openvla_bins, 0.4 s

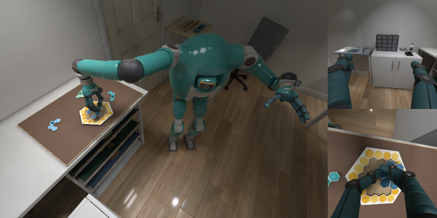R -365 -6 857, 12 84 53, -38 54 -76, 1, tips 0 -10 145, 12 2 144, -12 14 147. L 522 11 665, -48 70 -54, -88 -37 30, 126, tips 0 75 145, 12 -74 147, -12 -74 147. Base. Camera 1596, 5 -65 -76

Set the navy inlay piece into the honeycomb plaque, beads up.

132 127 140 129 107 104 0 128 128 128 128 128 128 128 128 128 128 128 128 128 128 128 255 128 128 128 128 128 128 128 128 128 128 128 128
